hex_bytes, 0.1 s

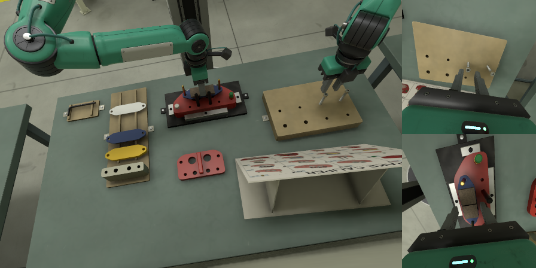R -71 644 522, 0 100 0, 13 0 -99, 54. L 338 618 457, 0 100 0, 99 0 14, 27. Base. Camera 1541, -10 89 45, 99 11 0

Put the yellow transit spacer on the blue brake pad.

7FC803746800800800835800800800800800800C1A800800800
